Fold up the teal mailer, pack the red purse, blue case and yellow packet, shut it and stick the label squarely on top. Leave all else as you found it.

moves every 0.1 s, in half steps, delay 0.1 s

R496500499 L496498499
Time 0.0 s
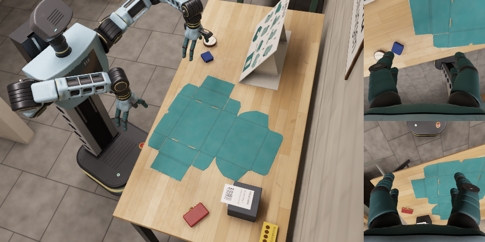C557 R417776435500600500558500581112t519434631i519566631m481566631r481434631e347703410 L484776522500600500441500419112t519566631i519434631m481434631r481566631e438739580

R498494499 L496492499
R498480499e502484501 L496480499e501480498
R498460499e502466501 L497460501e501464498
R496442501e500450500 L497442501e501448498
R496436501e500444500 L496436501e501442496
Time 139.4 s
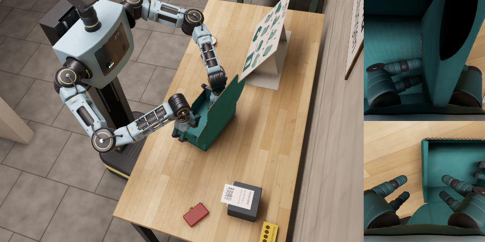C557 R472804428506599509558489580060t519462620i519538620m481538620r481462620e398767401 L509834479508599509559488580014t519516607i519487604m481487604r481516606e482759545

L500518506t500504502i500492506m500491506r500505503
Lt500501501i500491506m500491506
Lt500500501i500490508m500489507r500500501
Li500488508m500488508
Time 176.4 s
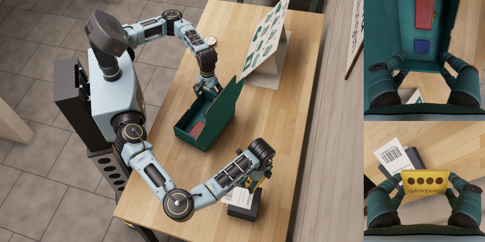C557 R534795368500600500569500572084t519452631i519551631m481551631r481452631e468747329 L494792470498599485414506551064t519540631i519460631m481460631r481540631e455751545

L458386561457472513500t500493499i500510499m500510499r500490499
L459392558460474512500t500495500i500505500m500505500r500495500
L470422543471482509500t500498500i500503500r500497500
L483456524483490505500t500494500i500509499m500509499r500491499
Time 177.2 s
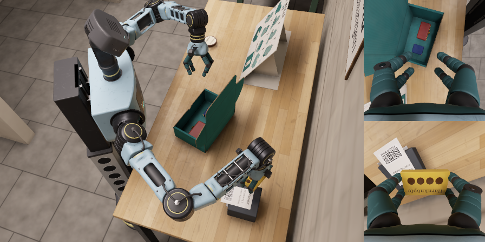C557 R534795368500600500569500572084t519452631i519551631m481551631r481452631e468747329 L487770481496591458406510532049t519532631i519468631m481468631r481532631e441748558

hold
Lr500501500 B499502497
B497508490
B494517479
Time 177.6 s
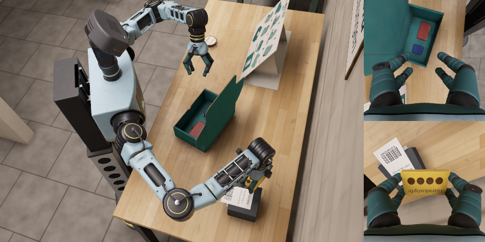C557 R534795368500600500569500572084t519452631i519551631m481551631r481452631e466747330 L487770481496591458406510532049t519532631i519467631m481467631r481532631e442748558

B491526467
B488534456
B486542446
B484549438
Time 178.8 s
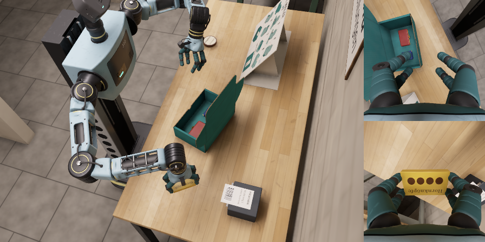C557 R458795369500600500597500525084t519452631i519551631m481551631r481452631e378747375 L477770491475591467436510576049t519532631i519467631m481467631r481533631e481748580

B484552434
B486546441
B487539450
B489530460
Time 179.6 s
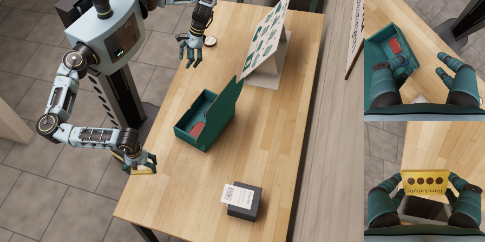C557 R426795385500600500600500499084t519452631i519551631m481551631r481452631e352747406 L476770497467591474458510590049t519532631i519467631m481467631r481533631e500748582

hold
hold
hold
hold
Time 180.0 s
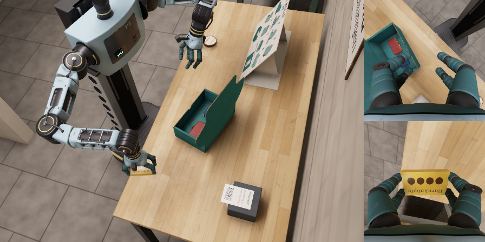C557 R426795384500600500600500500084t519452631i519551631m481551631r481452631e352747406 L475770496467591474458510590049t519532631i519467631m481467631r481533631e500748582

hold
hold
R529502533500510500500 L536482487494492513500t500498500i500502500m500502500r500498500
R560506565500520500500 L572466474486482523500t500497500i500505500m500505500r500495500
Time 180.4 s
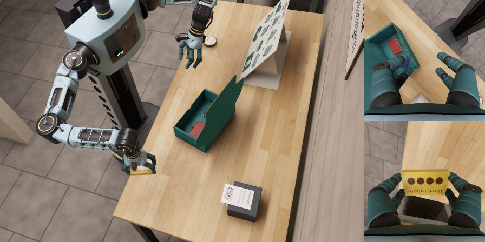C557 R426795384500600500600500499084t519452631i519551631m481551631r481452631e353748406 L475770496467591474458510590049t519532631i519467631m481467631r481533631e500748582

R584510593500526500500 L605452465480476533500t500496500i500504500m500504500r500496500
R596512603500530500500 L617448462479474537500i500505500m500505500r500495500
R597512605500530500500 L619446461479472537500t500497500
R595510605500530500500 L616446460479472537500t500497500i500505499m500505499r500495499
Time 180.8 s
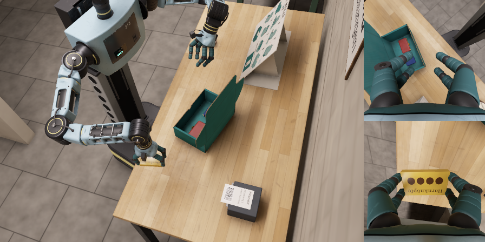C557 R441797400500600500599500483084t519452631i519551631m481551631r481452631e365752406 L494761489454579459444509582040t519528631i519472631m481472631r481528631e500749579

R593510604501530498500 L614448459477470536500t500496500i500504500m500504500r500497500
R593510604501530498500e598520521 L616454458477470536500t500498500i500504500m500504500r500496500
R593512604501532498500e605514528 L619466456477470536500t500495499i500509498m500509498r500491498
R595512605501530498500 L621482455477472536500t500499500i500502500m500502500r500498500
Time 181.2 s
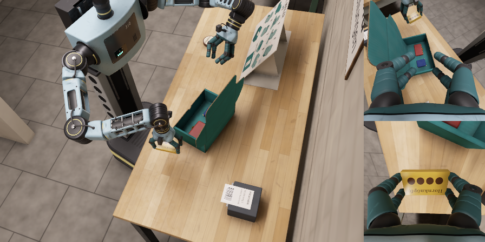C557 R456799416500600500594500466084t519452631i519551631m481551631r481452631e381756408 L512753482446562443430505571032t519525630i519477631m481477630r481523631e501748571

R593512604501530498500 L622498453479472537500t500495500i500506499m500506499r500494499
R593512604501530498500 L616508453479472535500t500500501i500500501m500500501r500500501
R590514601500530500500 L580510464485478524500i500497501m500497501r500503501
R584520595499530497500 L541508480i500496501m500496501r500504501
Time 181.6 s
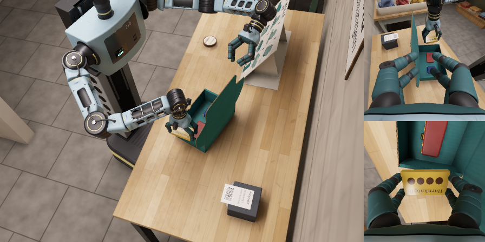C557 R472801433499600500587501451084t519452631i519551631m481551631r481452631e398758416 L531753474444544430421497561026t519522631i519480631m481480630r481520630e500745557

R567540576499524497500
R545562554 L500500500
R524586529501508498500
R509598511
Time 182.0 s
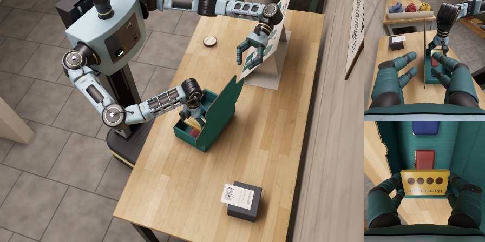C557 R482810443500600500581500442084t519452631i519551631m481551631r481452631e407761424 L533754474446542427419497559030t519523631i519477631m481477631r481523631e500745555

R499592502
R497576497e497522509
R496546499
R496524499
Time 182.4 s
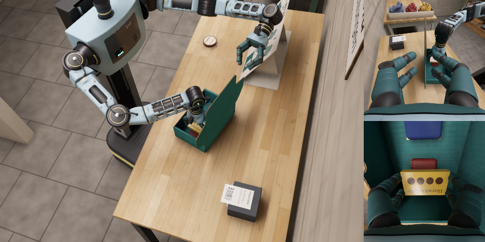C557 R482823444500600500581500441084t519452631i519551631m481551631r481452631e407766426 L533754473446542427419497559030t519523631i519477631m481477631r481523631e500745555

hold
hold
hold
hold
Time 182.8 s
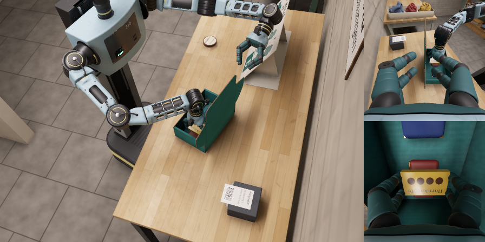C557 R482824444500600500581500441084t519452631i519551631m481551631r481452631e407766426 L533754473446542427419497559030t519523631i519477631m481477631r481523631e500745555

hold
L494498500
L492498497
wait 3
L496498501
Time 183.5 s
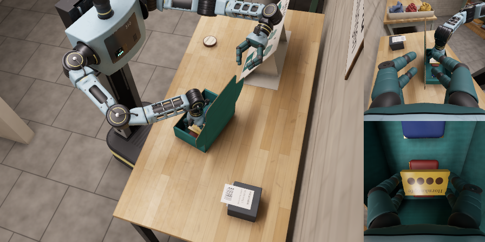C557 R482824444500600500581500441084t519452631i519552631m481551631r481451631e407766426 L533754473446542427419497559030t519523631i519477631m481477631r481523631e500745555

hold
Rt500509501i500486501m500486501r500514501
Rt500504501i500495501m500495501r500505501
Rt500499500i500501500m500501500r500499500
Rt500497500i500503500m500503500r500497500
Rt500495500i500505500m500505500r500496500
Rr500496500
Rt500496500i500502500m500502500r500496500
Rt500498500i500498500m500498500
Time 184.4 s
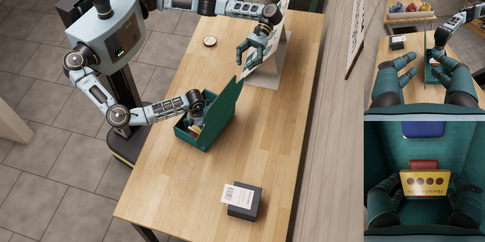C557 R482824443500600500581500441096t519445631i519557631m481557631r481446631e407766426 L533754473446542427419497559030t519523631i519477631m481477631r481523631e500745555

R497494501t500496500i500501500m500501500r500496500
R497472501t500497500i500501500m500501500
R498442499t500497500i500503500m500503500r500496500
R496406499r500498500
R492382497t500503500i500497500m500497500r500503500
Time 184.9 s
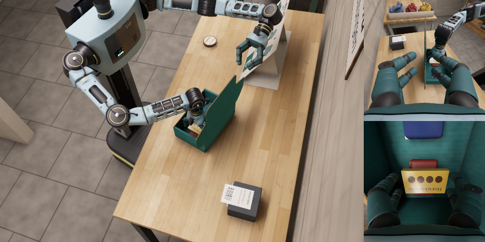C557 R482819443500600500581500441100t519442631i519558631m481558631r481442631e407763425 L533754473446542427419497559030t519523631i519477631m481477631r481523631e500745555

R489388494503500499500t500504501i500494501m500494501r500507501
R484412490506500496500t500503500i500497500m500497500r500503500
R483438488510500495500t500505500i500496500m500496500r500504500
R482454485513500494500t500508500i500492500m500492500r500508500
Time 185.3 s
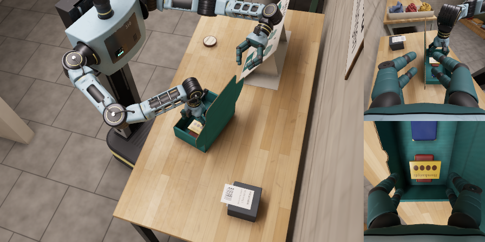C557 R480801442502600503581500441093t519446631i519554631m481554631r481446631e405759422 L533754473446542427419497559030t519523631i519477631m481477631r481523631e500745555

R480462485513500492500t500501500i500497500m500497500r500503500
R478466484513500492500t500505501i500490501m500490501r500510501
R476468483513500492500t500508500i500493500m500493500r500507500
R476468483513500492500t500501500i500498500m500498500r500502500
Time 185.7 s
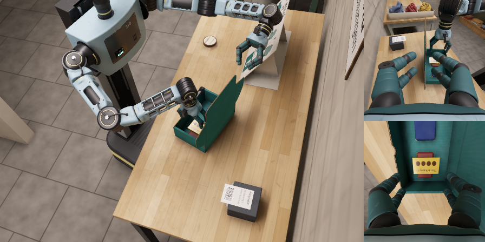C557 R477795440507599510581500441077t519453632i519546632m481546632r481454632e401758418 L533753473446542427419497559030t519523631i519477631m481477631r481523631e500745555

R476470483514500490500t500504500i500494500m500494500r500506500
R476470483514500490500t500506499i500493499m500493499r500507499
R476470483514500490500t500510499i500490499m500490499r500510499
R476468483513500492500t500510499i500489499m500489499r500511499
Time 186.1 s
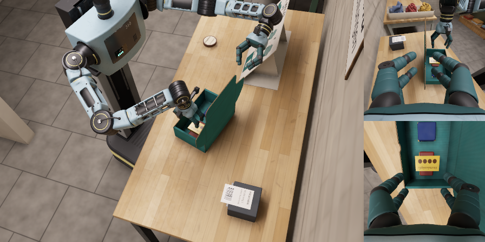C557 R474791437512598517581500441064t519460631i519539631m481539631r481461631e395759414 L533754473446542427419497559030t519523631i519477631m481477631r481523631e500745555

R479468482513500492500t500512500i500488500m500488500r500512500e470492483
R479466482513500492500t500512500i500488500m500488500r500512500
R476458473517502489500i500493500m500493500r500507500
R472444465524502485500t500504499i500493499m500493499r500507499
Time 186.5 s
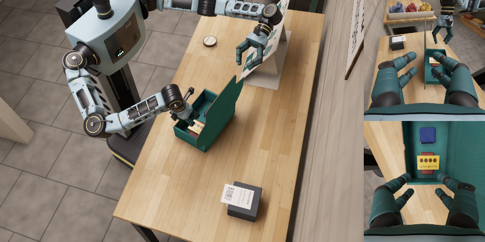C557 R471785434517595525581501441038t519473631i519527631m481527631r481473631e389757412 L533754473446542427419497559030t519523631i519477631m481477631r481523631e500745555

R468426451531500479500t500503500i500497500m500497500r500503500
R466412440536500474500t500503500i500495499m500495499r500505499
R465402431541500472500i500499500m500499500r500501500
R467400429544500471500t500502499i500495499m500495499r500505499
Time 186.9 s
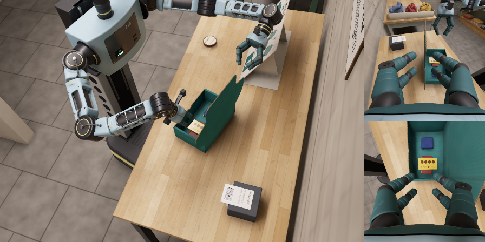C557 R467774427527588539581501441031t519476631i519523631m481523631r481477631e380756408 L533753473446542427419497559030t519523631i519477631m481477631r481523631e500745555

R484408431544500471500t500501501i500500501m500500501r500499501
R508420435542502470500t500500501
R546440442542502470500t500500501
R577460448542502470500i500501500m500501500r500499500
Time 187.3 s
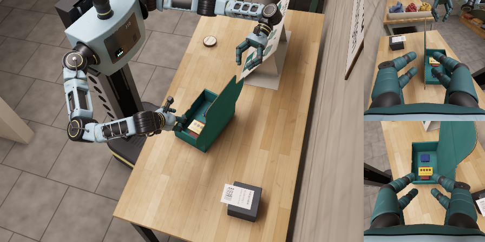C557 R466758415542568560581502441030t519477631i519523631m481523631r481477631e380755408 L533753473446543427419497559030t519523631i519477631m481477631r481523631e500745555

R601474452542502470500
R610482458541502472500
R583488474530502481500
R548496489517502489500
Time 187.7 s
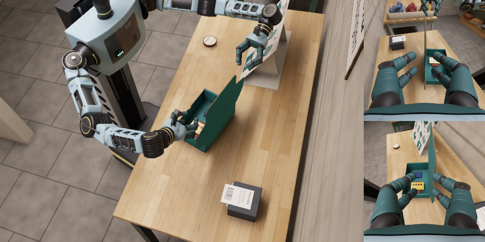C557 R481754408550547573581504442030t519477631i519523631m481523631r481477631e397750413 L533754473446543427419497558030t519523631i519477631m481477631r481523631e500745555

hold
hold
hold
hold
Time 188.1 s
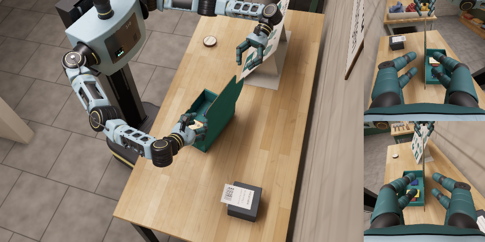C557 R485754407552542574581504441030t519477631i519523631m481523631r481477631e399748414 L533753473446542427419497559030t519523631i519477631m481477631r481523631e500745556

R509508522498500499500t500503499i500497499m500497499r500503499 L483510488t500498499i500503499m500502499r500497499
R520516541t500509497i500488496m500488496r500512496 L470520471t500492498i500512497m500511497r500489497
R530526559t500506500i500495500m500495500r500505500 L456530455t500495500i500505500m500504500r500496500e494526498
R535530563498500499500i500497501m500497501r500503501 L451534447498500499500i500503501m500503501r500497501e494528492
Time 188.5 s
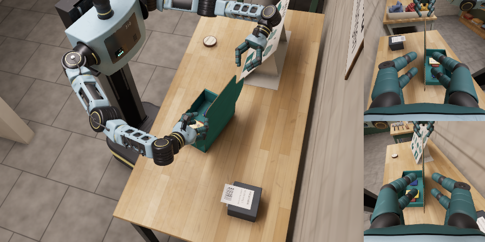C557 R487755410552542574581503441019t519482630i519518629m481518629r481483629e399752415 L530755470446543428419497559020t519519630i519482630m481482630r481518630e500748556

R537532564t500502501i500499502m500499502r500501502 L451532445t500498501i500502501m500501501r500499501e494524487
R534528556i500497501m500497501r500503501 L456530451t500496501m500503501r500497501
R522520541t500505498i500493498m500493498r500507498 L469520466t500499500m500502500r500498500
R511510523t500501500i500499500m500499500r500501500 Lt500493497i500511496m500511496r500489496
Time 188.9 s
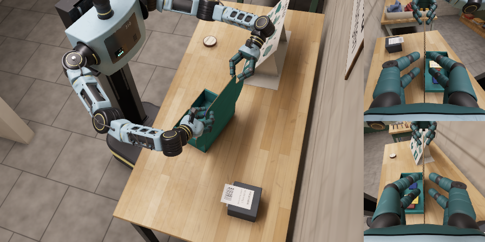C557 R494760420552543574581503441014t519485631i519515631m481515631r481485631e401756417 L523761461446542427419497559014t519515631i519485631m481484631r481516631e499752554

Rt500507498i500490496m500490496r500510496 Lt500499500i500501500m500502500r500499500
Rt500502501i500498501m500498501r500502501 Lt500495499i500505498m500506498r500494498
Rt500503501i500498501m500498501r500502501 Lt500499501i500500502m500500502r500500502
Rt500502501i500500502m500500502r500496502 Lt500497501i500501502m500501502r500498502
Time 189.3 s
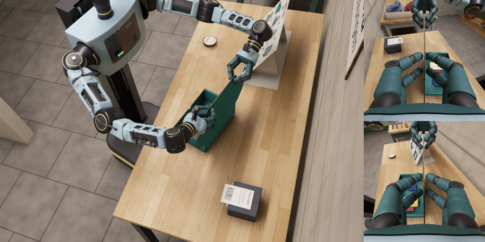C557 R495761421552543574581502441003t519490630i519509630m481509630r481491630e401757417 L522762460446542427419497559006t519512630i519490629m481489629r481511629e499752554

Rt500504501i500497501m500497501 Lt500497501i500501502m500501502
Rt500505500i500496500m500496500 Lt500496501i500503501m500503501r500496501
Rt500499500i500495500m500495500 Lt500495500i500505500m500505500r500495500
Rt500505497i500494497m500494497r500507497 Lt500496500i500501500m500506500r500495500
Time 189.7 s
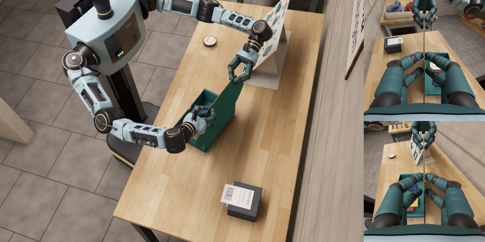C557 R495761421552543574581502441000t519492632i519508631m481508631r481487631e401757417 L522762460446542427419497559001t519508631i519491632m481491631r481509632e499752554

Rt500513494i500483491m500483491r500519492 Lt500493496i500511494m500511494r500489494
Rt500521489i500474483m500474483r500528484 Lt500486492i500523487m500522487r500478487
Rt500521488i500473482m500473482r500527484 Lt500480487i500531479m500530479r500470479
R495498502499500497500 L497498503499500497500t500481489i500530480m500529481
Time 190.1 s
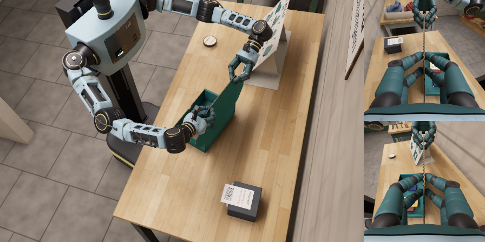C557 R495761421552543574581502441000t519493631i519506630m481506630r481492629e401757418 L522762460446542427419497559000t519506630i519492631m481493631r481506631e499752554

R490498505492500487500r500525485e484508490 L492498506491500489500t500482489m500528481
R484500509481500474500i500472481 L488498511483500475500
R482502511476500466500 L482500515476500466500
R478504514471500460500 L480502516471500460500
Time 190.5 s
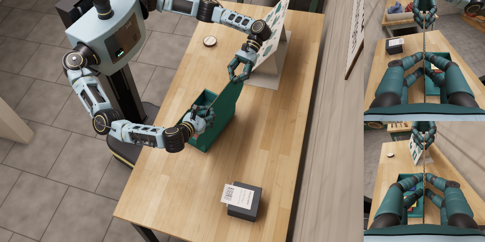C557 R493761422557543570580490442000t519494630i519506630m481505630r481492629e396760416 L521762460450542424419510558000t519505630i519493631m481493631r481506631e499755559

R481506512471498460500 L481504517469500460500
R481508512470498458500 L482506515470500458500
R482508511470498458500 L483508513470500458500
R482510511470500458500 L485508514470500458500
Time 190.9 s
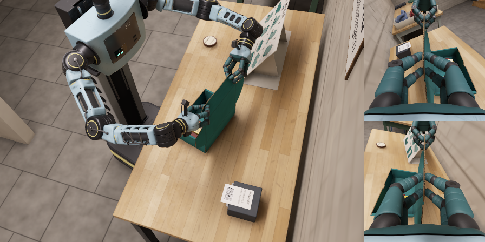C557 R491762424565540565576466445000t519494630i519506631m481505630r481492630e387767415 L518762462459540418423533555000t519505630i519492631m481494630r481506631e498761569

R484512509470500458500 L485510512470500458500e488528547
R484514509470500458500 L485512512470500458500e487526544
R487516508469498460500 L486514510470502458500
R487518508469498460500 L488516511470502458500
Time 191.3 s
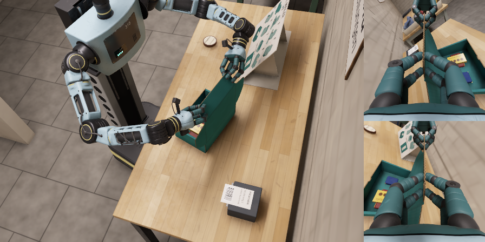C557 R489763426573534559565441453000t519494630i519506631m481505630r481492630e380773416 L516764464467534412434558547000t519505630i519492631m481494630r481506631e496765577

R487520506469500460500 L488518511470500458500
R487520506472500459500 L489518509472500459500
R487520506472500459500 L489518509472500459500
R489522507471500460500 L489518509472500459500
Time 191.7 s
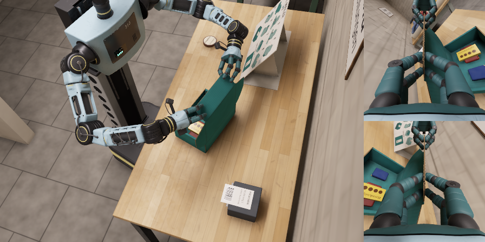C557 R487765427581525553548419466000t519494630i519506631m481505630r481493629e374779418 L514766465475525407452581535000t519505630i519493631m481494630r481506631e492771582

R490522505469500460500 L491520507469500460500
R492524504469500460500e476534526 L494522506469500460500
R495524502470500458500 L494522504469500460500t500483490
R496526501470500458500 L497522503472500459500
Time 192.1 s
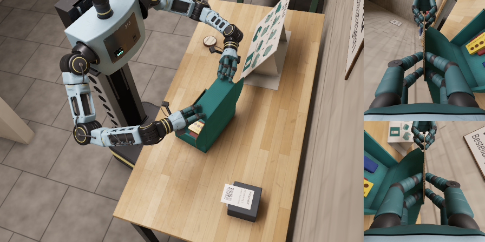C557 R486768428585515550528406480000t519494630i519506630m481506630r481493629e369785422 L513769466479514403472594520000t519505630i519493631m481493631r481506631e487777584

R496526501471500460500 L497522503472500459500
R497526501471500460500 L497522503472500459500e465542492
R497526501471500460500 L497524503469500460500e464544488
R498526499469500460500 L497524503469500460500e462544482
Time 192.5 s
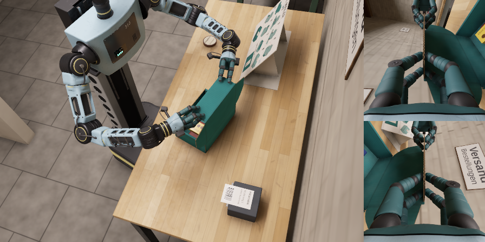C557 R485771428587503549506400496000t519494630i519506631m481506630r481493629e369790429 L513772466481503402494600504000t519505630i519493631m481493630r481506631e482784583

R501526498469500460500 L499522502471500460500
R501524496471500460500 L502522501472500459500
R503524497471500460500 L503522499472500459500
R504524495471500460500 L503522497469500460500
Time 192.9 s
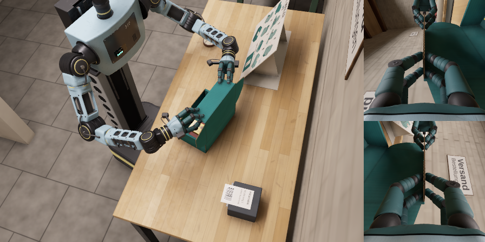C557 R485774428587491549483402513000t519494630i519506630m481506630r481493629e371795435 L513775466480491402517598488000t519505630i519493631m481493631r481506631e476791579

R504524495470500458500 L505522498471500460500
R504524495471500460500t500518490i500471480r500524485 L505522498471500460500
R503520497479500469500 L503516499479500469500
R503514497486500480500 L503512499486500480500
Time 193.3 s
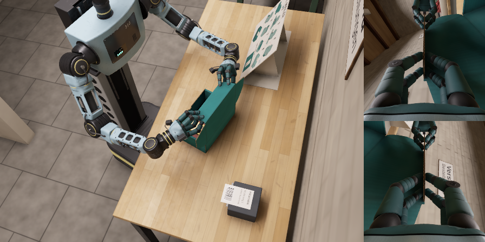C557 R486777428584482551464410526000t519494630i519506630m481506630r481493629e376798440 L513777466478481404535590474000t519505630i519493631m481493631r481506630e472795572

hold
hold
hold
L499502502500500500500
